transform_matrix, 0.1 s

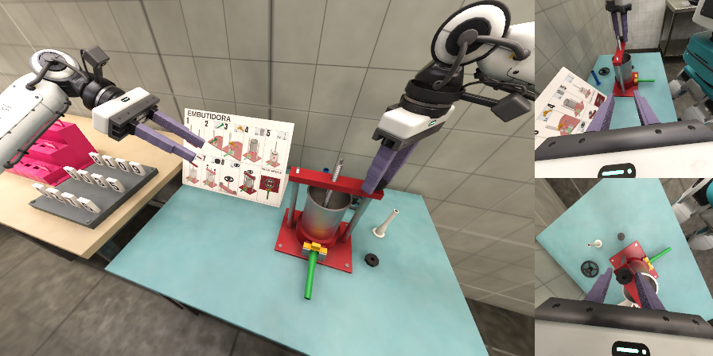R 445 -237 282, 1 0 -100, -53 85 0, 54. L 499 182 328, -7 -82 -57, -100 9 0, 45. Base. Camera 153 2 561, 73 2 -68, 3 -100 0
right matrix: -0.850 -0.526 0.006 0.445 -0.526 0.850 0.001 -0.237 -0.006 -0.002 -1.000 0.282; gripper: 0.054
left matrix: -0.046 -0.996 -0.073 0.499 -0.570 0.086 -0.817 0.182 0.820 0.004 -0.572 0.328; gripper: 0.045
base: 0.000 0.000 0.000

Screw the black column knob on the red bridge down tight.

right matrix: -0.849 -0.529 0.006 0.445 -0.529 0.849 0.002 -0.238 -0.006 -0.002 -1.000 0.282; gripper: 0.014
